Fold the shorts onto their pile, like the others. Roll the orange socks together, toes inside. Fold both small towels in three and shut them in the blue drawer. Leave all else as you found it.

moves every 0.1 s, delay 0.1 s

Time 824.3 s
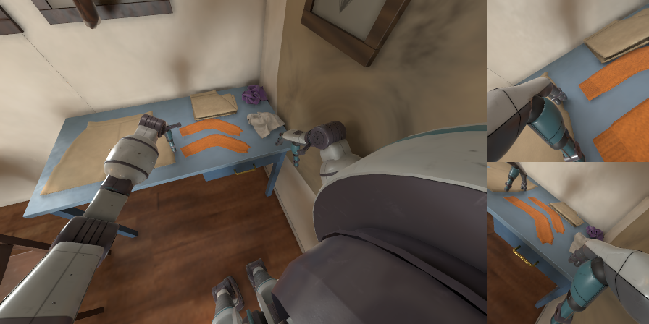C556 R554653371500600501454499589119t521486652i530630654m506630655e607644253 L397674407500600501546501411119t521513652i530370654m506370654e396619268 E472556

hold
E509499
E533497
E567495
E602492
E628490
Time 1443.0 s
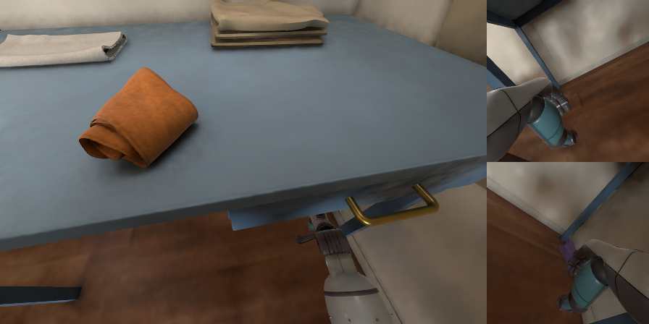C552 R581690320517597518513480597058t522519653i530597655m505597655e580638171 L366648217506598520526518405046t521475653i530409655m506409655e386515108 E500552

R521506550499505495500
R522506550499504496500
R522507548499504496500t500501500
R522507547498504496500
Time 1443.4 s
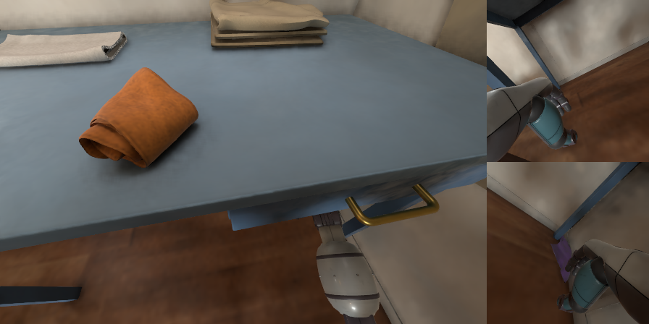C552 R591693342524596514519481596058t522519653i530597655m505597655e579643192 L366648217506598520526518405046t521475653i530409655m506409655e386515108 E500552

R519508544498503497500
R518509542498503497500
R516510538498502497500
R513511536498502498500
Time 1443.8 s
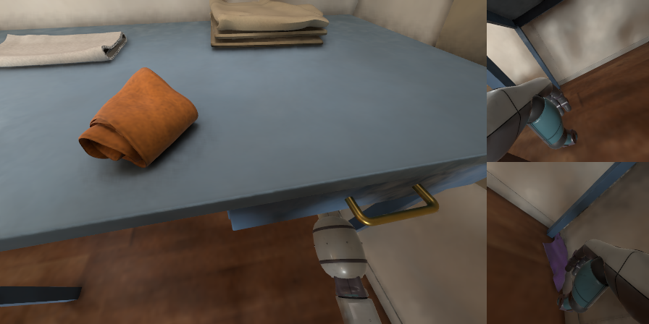C552 R598696358529595510523483596057t522519653i530597655m505597655e579645212 L366648217506598520526518405046t521475653i530409655m506409655e386515108 E500552

R512512534497502498500
R511513532497502498500
R510514530497501499500
R508514526497501499500
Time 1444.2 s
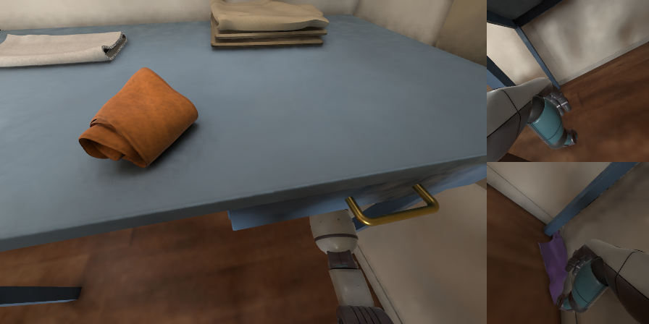C552 R604701373532595504525487596057t522519653i530597655m505597655e578644229 L366648217506598520526518405046t521475653i530409655m506409655e386515108 E500552

R505509517
hold
R500500500500500500500
hold
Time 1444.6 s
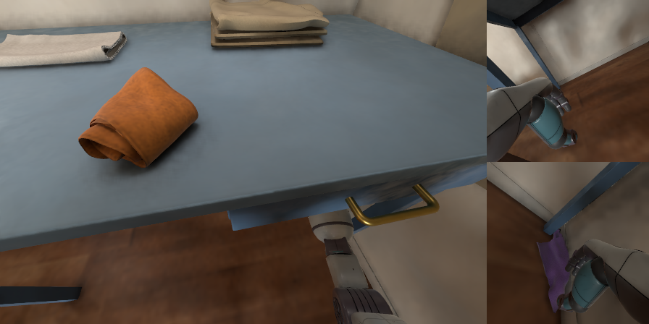C552 R605704379532595501526490596057t522519653i530597655m505597655e577642238 L366648217506598520526518405046t521475653i530409655m506409655e386515108 E500552

R500500500
R502506507499500501500t500501500i500499500m500499500
R504515522497500503500
R505521532496500504500t500502500i500499500
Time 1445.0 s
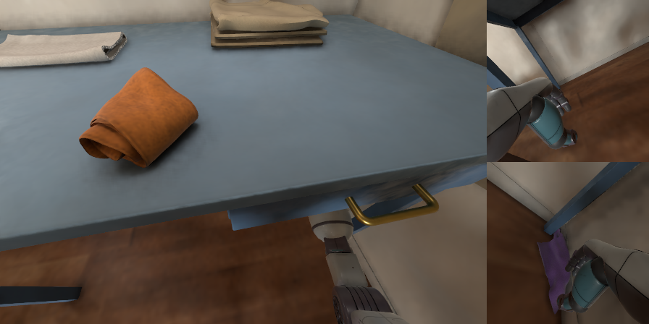C552 R605705380532595501526490596057t522519653i530597655m505596655e577641240 L366648217506598520526518405046t521475653i530409655m506409655e386515108 E500552

R505523531496500503500t500501500i500499500
R504522522497500503500m500499500
R502521516498500503500i500499500
R502521511t500501500i500499500
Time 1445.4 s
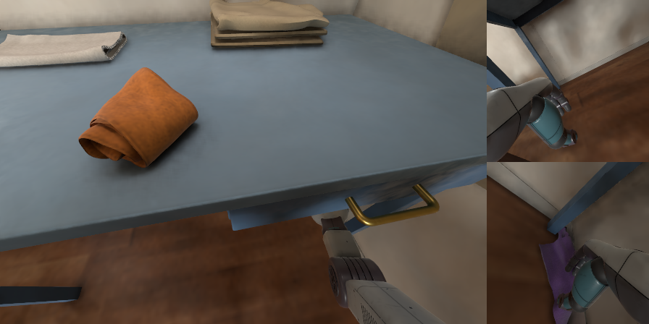C552 R607714391528596495526497596054t522521653i530596655m505596655e577636256 L366648217506598520526518405046t521475653i530409655m506409655e386515108 E500552

R501521509499499501500
R501520506499499501500i500499500
R501518505
R500515502500500501500
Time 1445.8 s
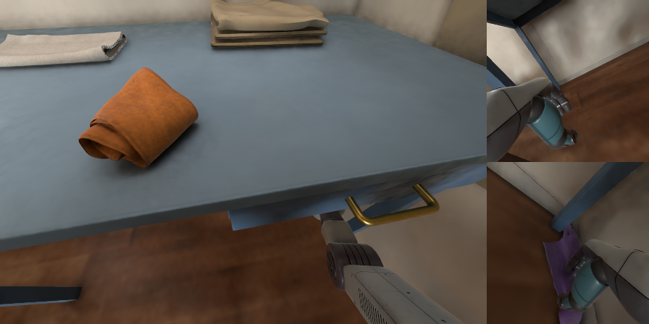C552 R608723395526596493526500597053t522521653i530594655m505594655e577632265 L366648217506598520526518405046t521475653i530409655m506409655e386515108 E500552

R500509501
Rm501501500
Rm501502501
Ri500502500m501503501
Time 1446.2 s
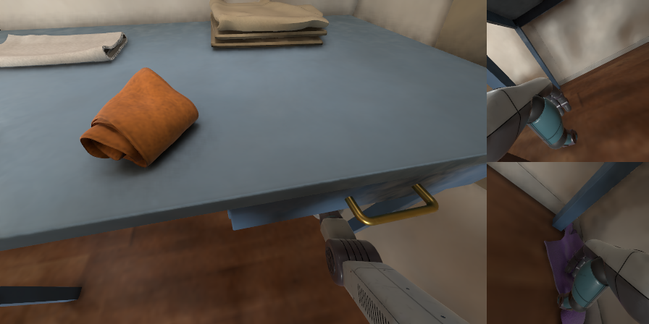C552 R608725396525597494526499597051t522521653i530593654m505592654e577630268 L366648217506598520526518405046t521475653i530409655m506409655e386515108 E500552

hold
Ri500503500m501504502
hold
R499506498
R500507499i500503501m500504502
Rm500505502
R499505498i500504501
R499504498m501506502
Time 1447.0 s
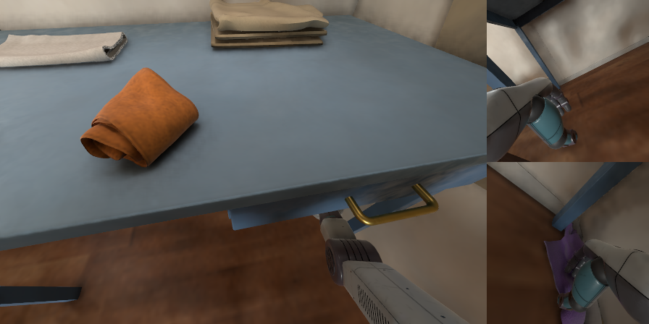C552 R608725396526597495526498597050t522522653i530593655m506592654e577631268 L366648217506598520526518405046t521475653i530409655m506409655e386515108 E500552

Rm501506502
R499504499i501504500
Rm501506502
R499504499
Rm500506501
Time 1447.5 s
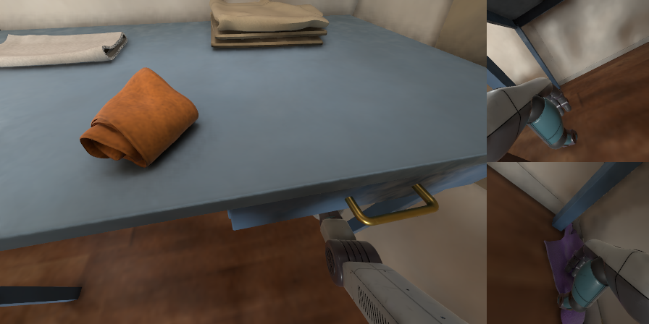C552 R608725396526596494526499597052t522522653i530595655m506593655e577631267 L366648217506598520526518405046t521475653i530409655m506409655e386515108 E500552

hold
Ri500502500m500506501
R499503500
Rm501506502
hold
Rt499501500m500504501
Rt499503500i500496500m500499500
Rt500504500i500498500
Rt500501500i499500500
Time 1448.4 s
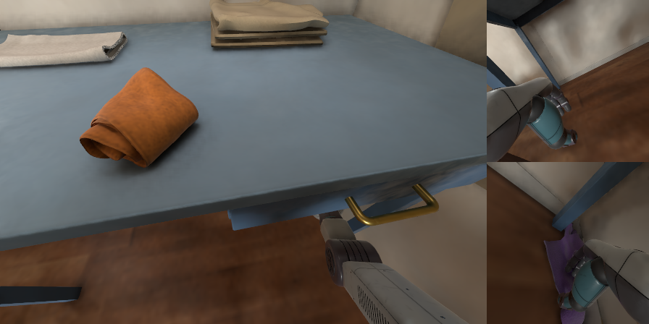C552 R608725396525597494526499597051t521523653i530595655m506594654e576631267 L366648217506598520526518405046t521475653i530409655m506409655e386515108 E500552

Rt500501500i500498500m500498500
Rt500503500i500495500m500496500
hold
Rt500503500i500498500m500500501
Rt500499500
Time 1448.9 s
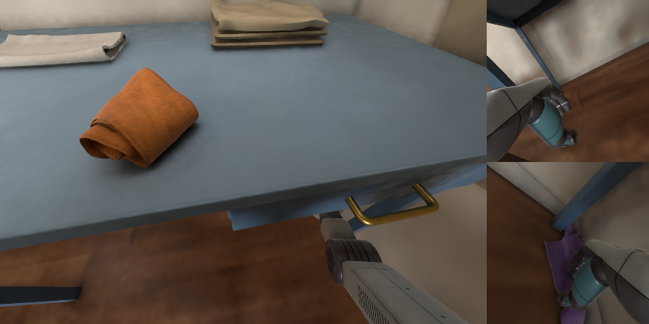C552 R608725396525597494526499597043t521526653i530590655m505590654e576630267 L366648217506598520526518405046t521475653i530409655m506409655e386515108 E500552

Rt500501500i500498500m500500501
Rt500508499i500494499m501498500
R500504498t500502500i500498500
Rm500499500
Rt500505499i500496500m500497500
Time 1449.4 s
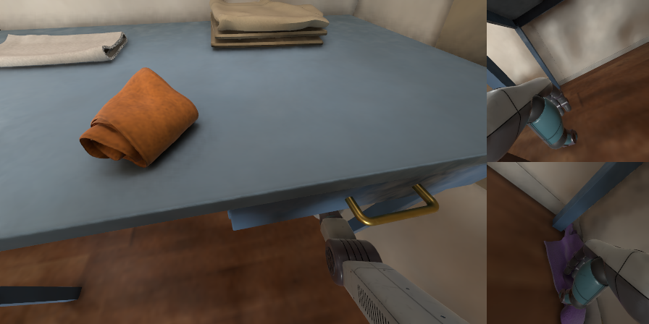C552 R608725396525597494526499597037t522531653i530587654m506590654e576630268 L366648217506598520526518405046t521475653i530409655m506409655e386515108 E500552

Rt500501500i500499500m500498500
Rm501500500
Rt500506499i500496499m500497500
Rt500500501i500498500m500498500
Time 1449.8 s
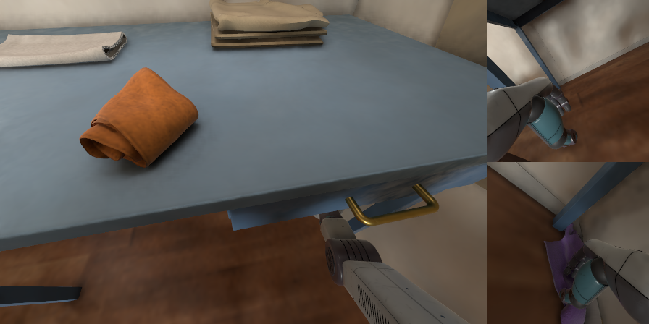C552 R608725396525597494526499597035t521532653i530586654m506589654e577630268 L366648217506598520526518405046t521475653i530409655m506409655e386515108 E500552

Rt500501500i500497500m500496500
Rm500496501
hold
R500504497t500499500i500501500m500499500
R500504497t501507499i500495499m500498499
Rt501514497i500491498m501496498
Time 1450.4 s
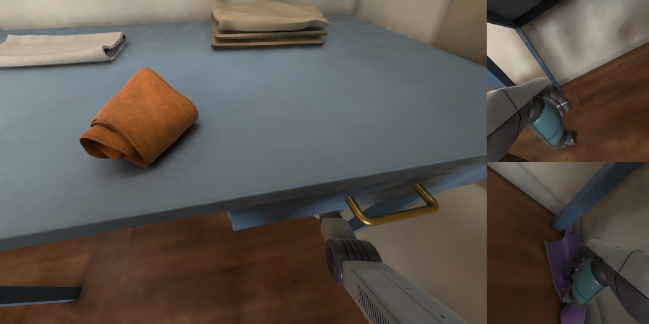C552 R608725396525597494526499597031t521534653i530583654m505586655e577630268 L366648217506598520526518405046t521475653i530409655m506409655e386515108 E500552

Rt501516496i500489497m501494498
Ri500493498
Rt500503499i500497500m500497500
Rt501506498i500495499m500496499
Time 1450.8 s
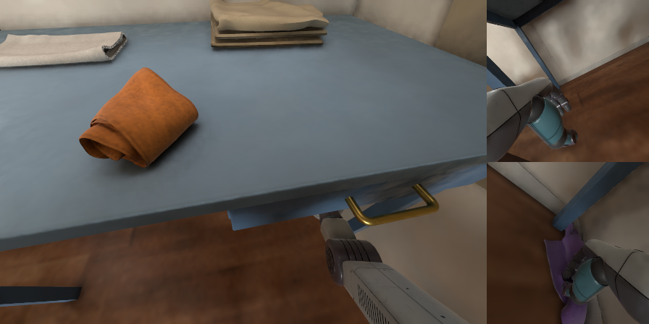C552 R608725396525597494526499597009t523548649i530574652m506583653e577630267 L366648217506598520526518405046t521475653i530409655m506409655e386515108 E500552

R500503499m500496500
Rt500504499
R500503498t499499501i500500501
Rt499495503i500502502m500500501
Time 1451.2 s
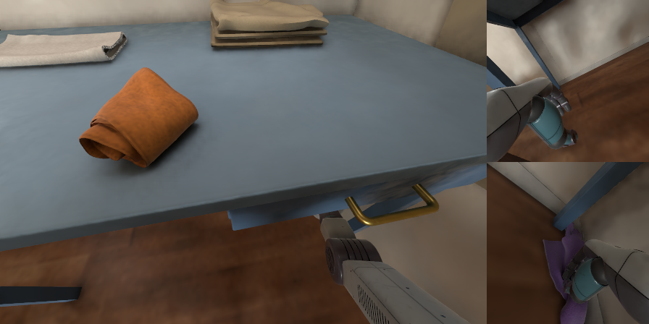C552 R608726396525597494526499597001t523553648i530570651m506579653e576630268 L366648217506598520526518405046t521475653i530409655m506409655e386515108 E500552

R500503498t499493503i500503502
Rt499494502i500503501
Rt500496502m500499501
R500503498t500498501
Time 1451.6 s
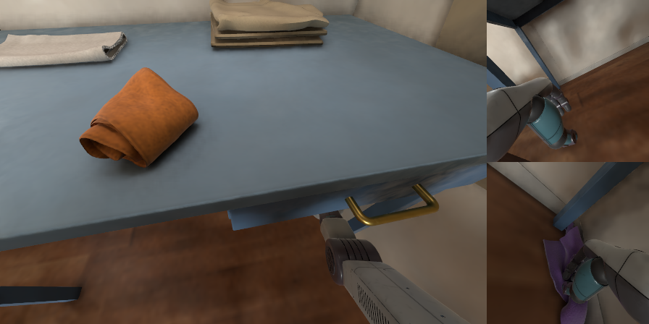C552 R608726396525597494526499597009t522547651i530572653m506579653e577630268 L366648217506598520526518405046t521475653i530409655m506409655e386515108 E500552

Rt500501500i500499500
R500504498t501508498i500495499m500497500
Rt502515495i499491497m500494498
Rt502515495i499491497m500494498
R500503498i500493498m500495498
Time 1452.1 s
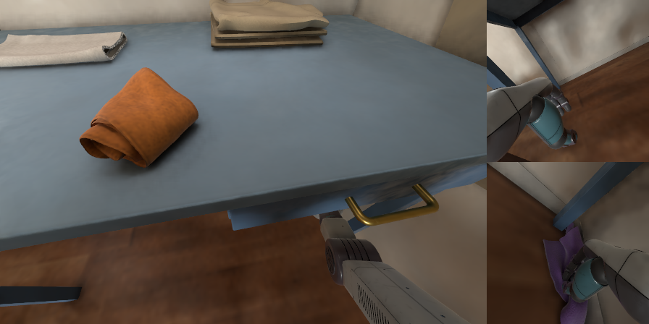C552 R608726396525597494526499597001t523552650i530569652m506577653e576630268 L366648217506598520526518405046t521475653i530409655m506409655e386515108 E500552

hold
Rt501508497i500493498m500497500
R501503498
Rt501509497i499492497
Rm500498500
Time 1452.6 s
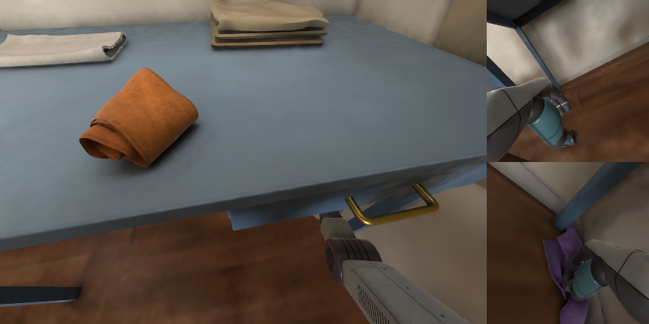C552 R608726396525597494526499597000t522555649i530568653m506572652e576630268 L366648217506598520526518405046t521475653i530409655m506409655e386515108 E500552

R500503499i500491497m500498500
Rt502509497
Rm500498500
R500503498t502510497
Rt502510496i499490497m500498500
R500504498t502511496
Rm500498499
Ri500489496m500498499
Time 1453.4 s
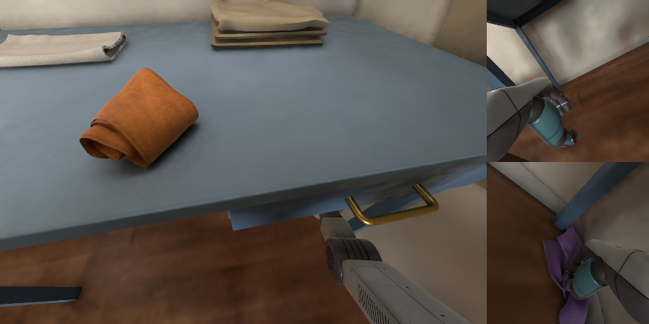C552 R608726396525597494526499597000t521555650i529568653m506569652e577630268 L366648217506598520526518405046t521475653i530409655m506409655e386515108 E500552

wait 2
R499496495t502512495m500499500
R497489493500501500500
R496484491
R496481493501500499500m500499500e507509481
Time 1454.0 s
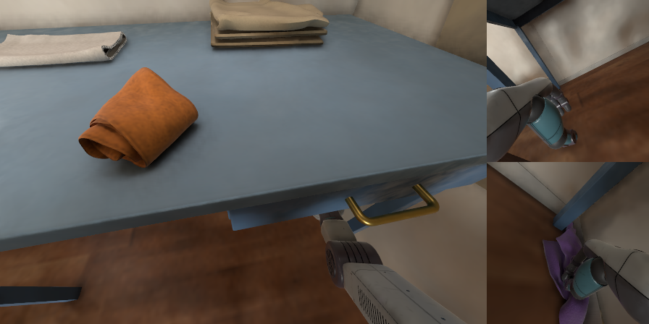C552 R608725394525597494526499597000t521555650i530567654m506568652e577632265 L366648217506598520526518405046t521475653i530409655m506409655e386515108 E500552

R497481493501500499500e514506481
R497483493e513505483
R498489495501500500500t500494503i500500501m500502503e506503490
Rt500495503i500498501m500500503e501501496
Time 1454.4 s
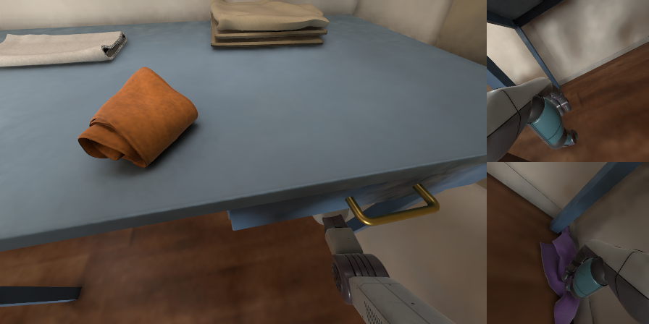C552 R606717391526596495527497596000t521555650i530567654m506567652e580634258 L366648217506598520526518405046t521475653i530409655m506409655e386515108 E500552

R500500500t500497503m500499502
R500500500t501496501i499500500m500501500
R500498499500499500500t501493500i499506500m500505500
R501496498500497500500t501496500i500505500m500501500
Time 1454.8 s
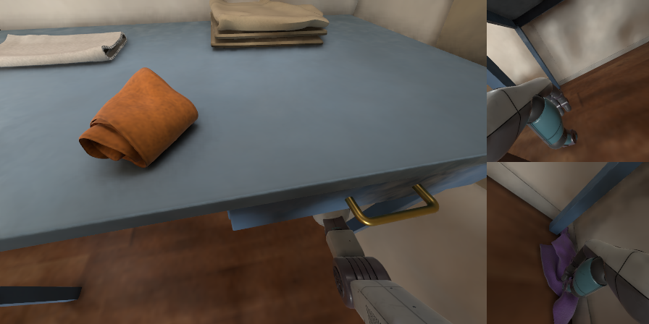C552 R606716391526596496526497596000t521550653i530567655m506568654e580635257 L366648217506598520526518405046t521475653i530409655m506409655e386515108 E500552

R502495498501496500500i500502500m500501500
R502495499501496500500t500499500i501500500m500501500
R502496498500496500500t500495500i500503500m500505500
R502497498500496501500t500498500i500501500m500501500
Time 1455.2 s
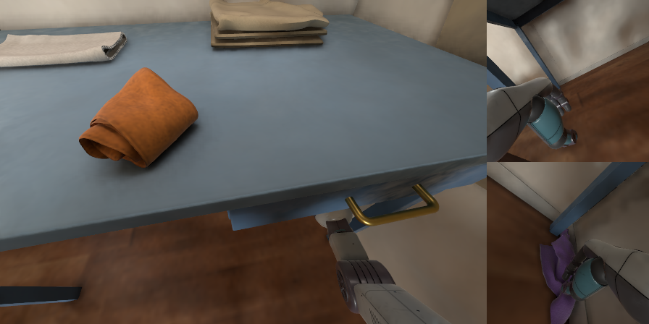C552 R606714390527596498522496598004t522546653i530571655m506570654e583635254 L366648217506598520526518405046t521475653i530409655m506409655e386515108 E500552

R503498497500496501500t500497500i500503500m500502500
R503498497500496500500t500499500i500501500
R503499497500496500500t500496500i500504500m500504500
R502499498501496500500t500499500i500501500m500501500
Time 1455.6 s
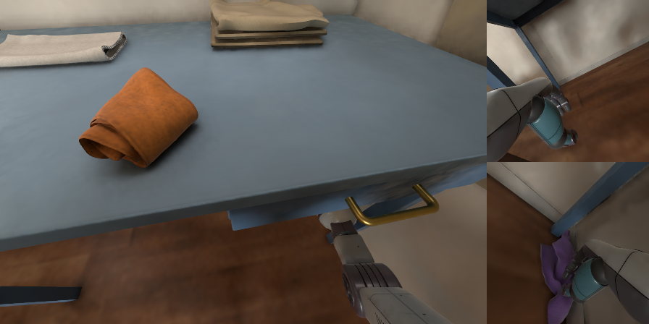C552 R607713390526597499517496598010t521543653i530573655m506573654e586635252 L366648217506598520526518405046t521475653i530409655m506409655e386515108 E500552

R502499498501495500500t500497500i500503500m500503500
R503499497501495500500t500499500i500501500m500501500
R504500497500495500500t500496500i500504500m500504500
R503501497500496501500t500499500i500501500m500501500
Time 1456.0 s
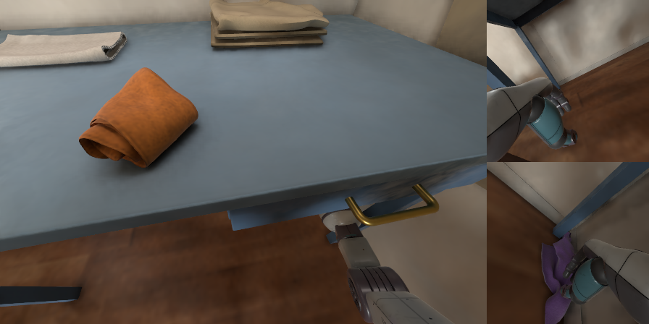C552 R608713389527596502510495599016t521540653i530576655m506576654e590635250 L366648217506598520526518405046t521475653i530409655m506409655e386515108 E500552

R503502497501495501500t500497500i500503500m500503500
R508505495501495500500t500499500i500501500m500501500
R512510492501495500500t500496500i500504500m500504500
R514516490500496500500t500493500i500506500m500506500
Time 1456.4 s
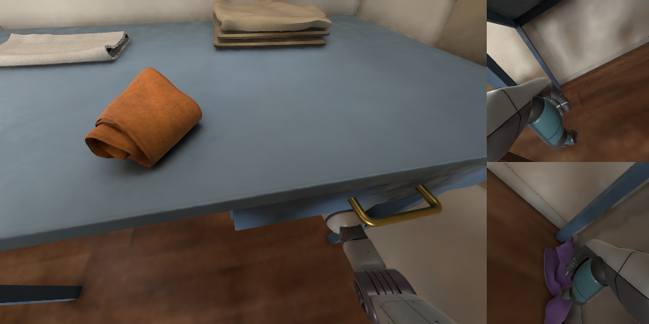C552 R608712389526596506502493600021t521537653i530579655m506579654e593634249 L366648217506598520526518405046t521475653i530409655m506409655e387515108 E500552

R500502500500501501500t500490500i500509500m500509500 B500500500
Rt500489500i500511500m500511500
Rt500489500i500511500m500511500
Rt500489500i500511500m500511500
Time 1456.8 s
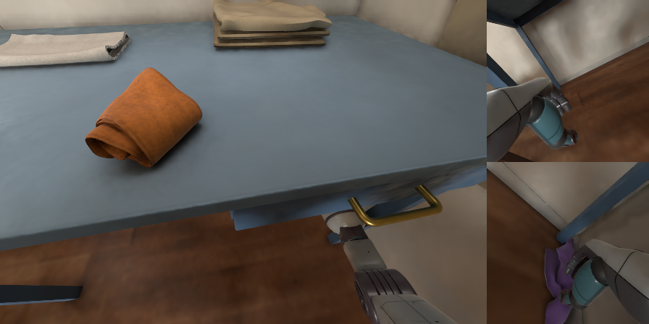C552 R607712389526596506502493600040t521528653i530588655m506588654e592634249 L366648217506598520526518405046t521475653i530409655m506409655e386515108 E500552

Rt500489500i500511500m500511500
R500500500500500500500t500488500i500511500m500511500e495502500 B500500500
Rt501488500i500511500m500512500e491503500
R498501500i500508500e488504500
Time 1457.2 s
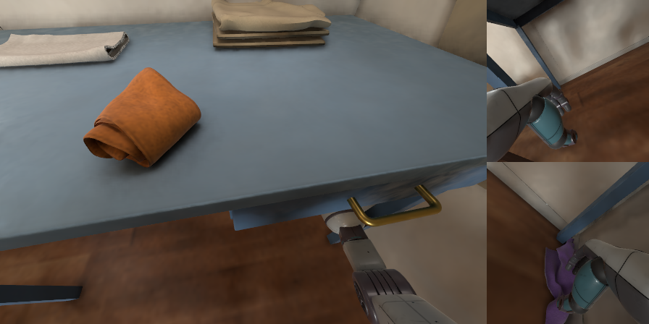C552 R607712389526596506502493600067t521514653i530602655m506602654e592635249 L366648217506598520526518405046t521475653i530409655m506409655e386515108 E500552

Re491503500
Rt500498500
hold
hold
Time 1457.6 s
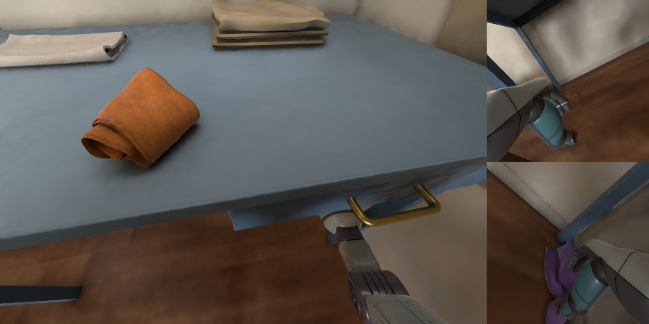C552 R606712389525597506502493600083t522506653i530610655m506610654e588636248 L366648217506598520526518405046t521475653i530409655m506409655e386515108 E500552

hold
R495498502501505500500t500502500m500499500
R491497504502510501500t500506500i500497500m500498500
R487497506502513502500t500503500i500498500m500497500
R490497508502513501500t500504500i500497500m500498500e479502509
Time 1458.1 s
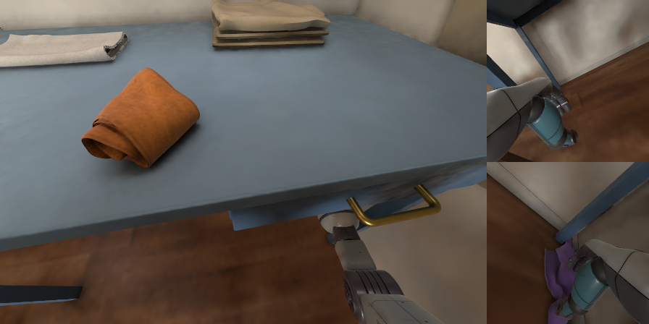C552 R604712390525597506508492599082t522507653i530609655m506609654e584637249 L366648217506598520526518405046t521475653i530409655m506409655e386515108 E500552

R491498509502514502500t500510500i499493500m500496500e488499512
R494499510502514502500t500502500i500498500m500497500e494496514
R496500513502514502500m500499500e496494517
R497500515502513502500t500504500i500497500m500497500e497492520
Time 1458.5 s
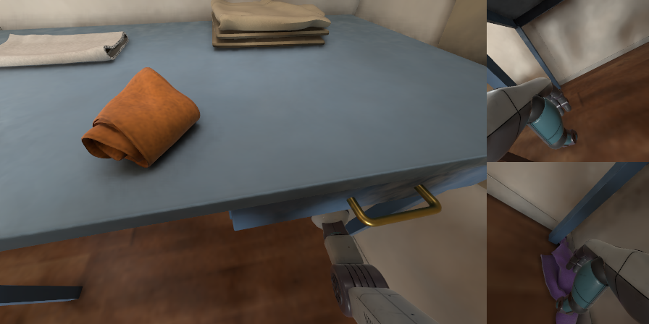C552 R601711393522597504528490596069t522515653i530603655m506606655e578637253 L366648217506598520526518405046t521475653i530409655m506409655e386515108 E500552

R499501517502514503500t500501500i500499500m500499500e499490523
R500503518503513504500t500504500i500496500m500495500e498488525
R501504518503512503500t500502500i500496500m500495500e495489524
R501505516502509502500t500503500i500495500m500495500
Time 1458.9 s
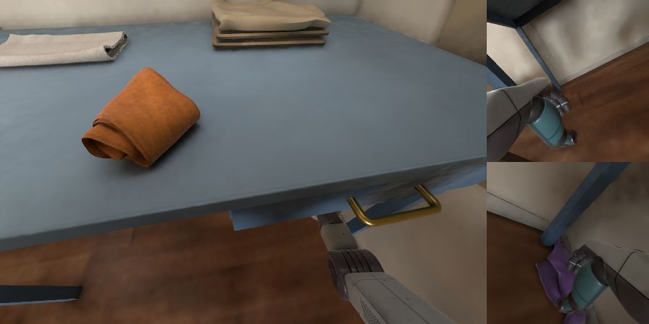C552 R600711399519598503544489589067t522516653i530602655m506604655e577633262 L366648217506598520526518405046t521475653i530409655m506409655e386515108 E500552

R502506513502506502500t500501500i500499500m500499500
R503509511501504502500t500507499i500496499m500498499
R503513509501503501500t500501500i500498500m500497500
R503514508t500504500i500496500
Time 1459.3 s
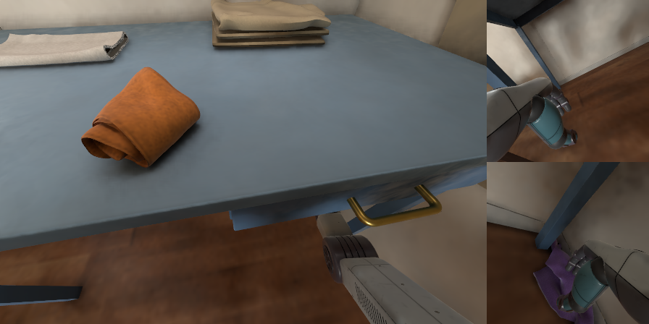C552 R601714405516599504554488583061t522518653i530599655m506599655e575629270 L366648217506598520526518405046t521475653i530409655m506409655e386515108 E500552

R503510504t500510499i500492500m500495500
Rt500499500i500501500m500499500
Ri500502500
Rm500502500
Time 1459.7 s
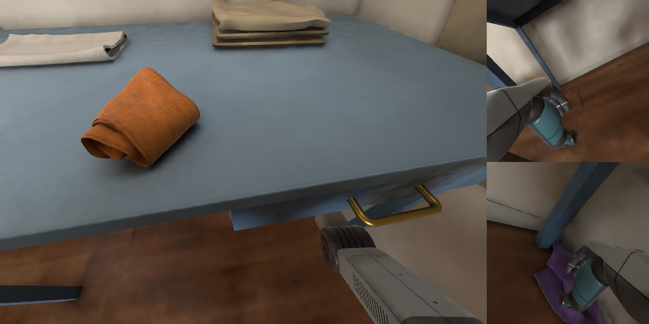C552 R602718407516599504556488582047t522526653i530592655m506595654e574626275 L366648217506598520526518405046t521475653i530409655m506409655e386515108 E500552

hold
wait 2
R501499502
hold
R500498502
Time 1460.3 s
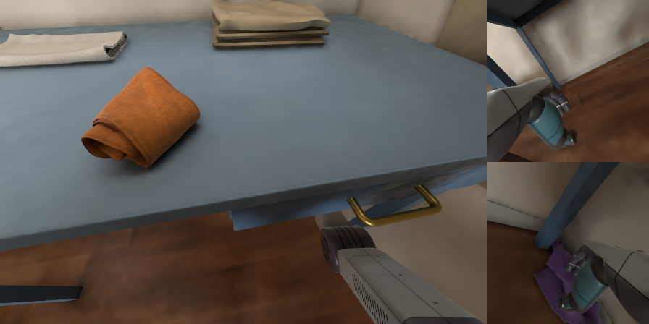C552 R602718408516599504556488582056t521520653i530596655m506596654e574626275 L366648217506598520526518405046t521475653i530409655m506409655e386515108 E500552

hold
R500500500
hold
hold
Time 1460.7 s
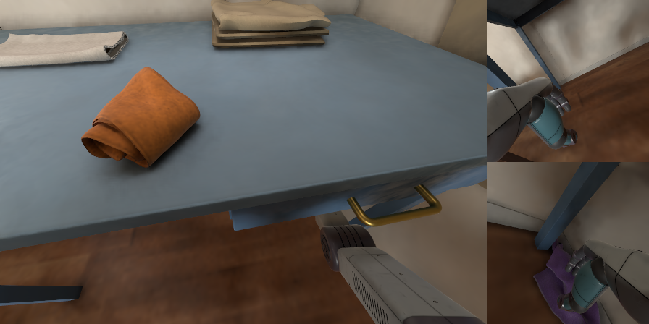C552 R602718408516599504556488582056t521520653i530596655m506596654e574626276 L366648217506598520526518405046t521475653i530409655m506409655e386515108 E500552

R500504500
R500508500500501501500
R500510500
R500510500500500500500
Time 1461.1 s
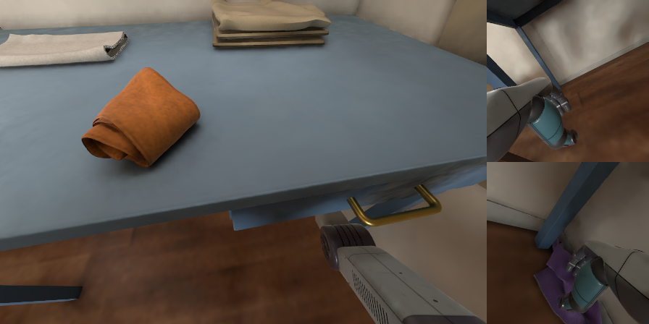C552 R602719408515599504556488582056t521520653i530596655m506596654e573625277 L366648217506598520526518405046t521475653i530409655m506409655e386515108 E500552

R500510500
R500509500
R500506500
hold
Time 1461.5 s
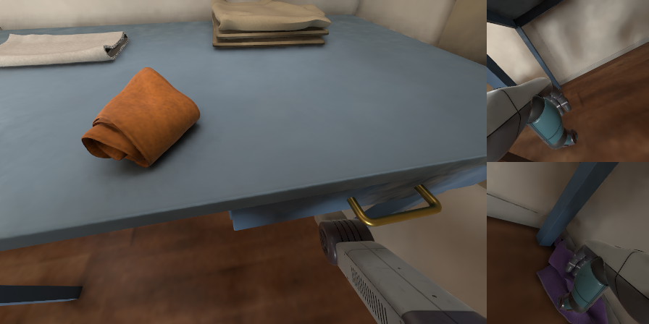C552 R602723408515599504556488582056t521520653i530596655m506596654e573624279 L366648217506598520526518405046t521475653i530409655m506409655e386515108 E500552

hold
Ri500501500
hold
R500503500m500500501
R500504500
R500505500
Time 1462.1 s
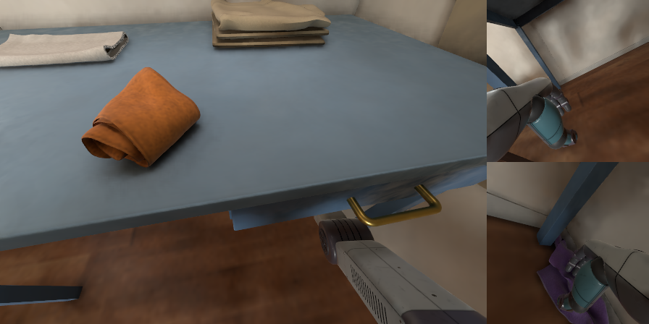C552 R602724408516599504556488582056t521520653i530596655m506596654e573623280 L366648217506598520526518405046t521475653i530409655m506409655e386515108 E500552

hold
R500504500
hold
hold
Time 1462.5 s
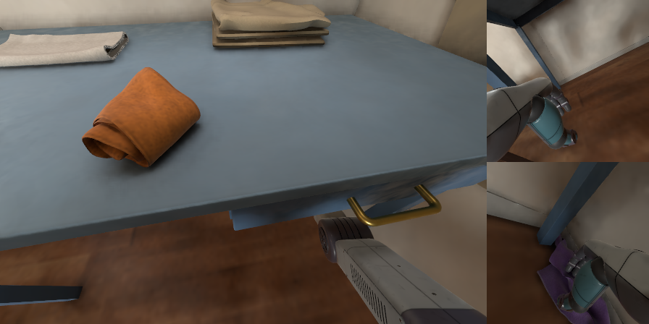C552 R602724408516599504556487582056t521519653i530596655m506596655e572623281 L366648217506598520526518405046t521475653i530409655m506409655e386515108 E500552

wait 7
Rt500503500i500497500m500497500
Rt500506500i500496500
Rt500501500i500499500m500498500
Rt500503500i500498500
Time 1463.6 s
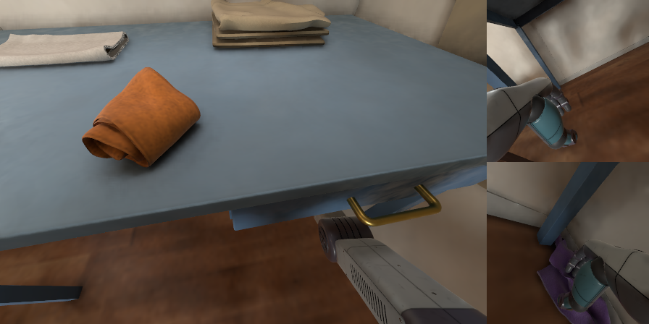C552 R603724409516599505556487582052t522522653i530594655m505595655e572623281 L366648217506598520526518405046t521475653i530409655m506409655e386515108 E500552

R500503499t500509499i500494499m500496499
Rt500503500i500497500m500497500
Rt500504500i500497500
Rt501511498i500492499m501494499
Rt500501500i500498500m500497500
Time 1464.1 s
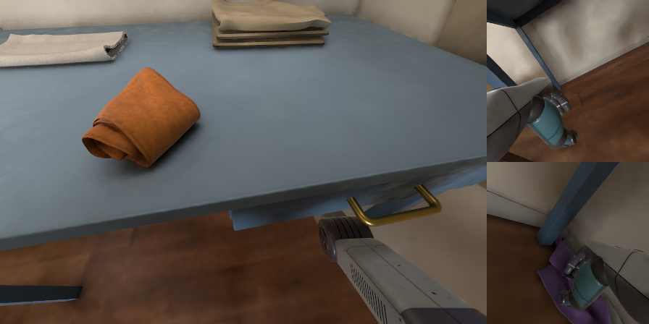C552 R602724409516599505556487582044t522528653i530590654m505593654e572622281 L366648217506598520526518405046t521475653i530409655m506409655e386515108 E500552

Ri500499500m500495500
Rt499497501i500501501m500501501
R500503499t500505500i500496500m500499500
Rt500499500i500500501m500498500
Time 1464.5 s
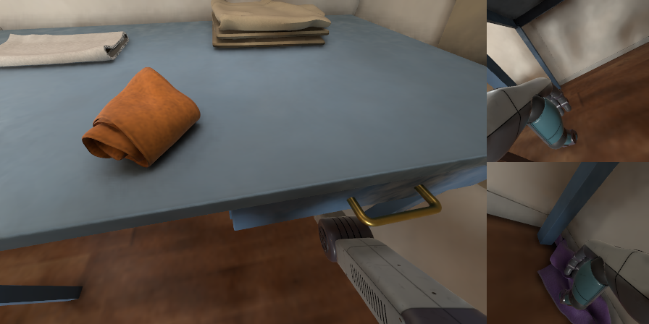C552 R602725408516599504556487582038t522530653i530587654m506590654e572622281 L366648217506598520526518405046t521475653i530409655m506409655e386515108 E500552

Ri500501500m500497500
Rt500499500i500499500
Rm500496501
Rt500499500i500499500m500501500
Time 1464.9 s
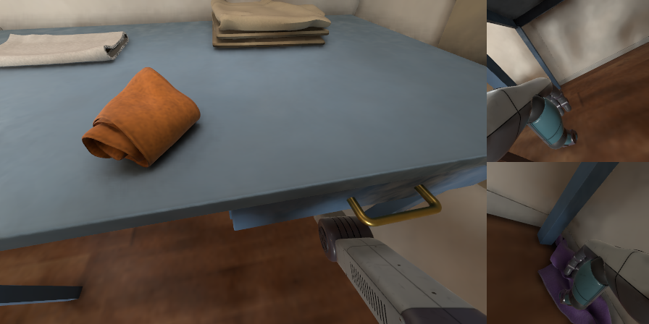C552 R602725408516599505556487582035t522531653i530585655m506588654e572622281 L366648217506598520526518405046t521475653i530409655m506409655e386515108 E500552

Rt500505499i500495499m500498499
R501503499t500500501i500499500m500498500
Rt500502500i500498499m500499500
Rt501509498i500493498m500496499
Rt501514497i500490498m500494499
Rt502519494i500487497m500492498
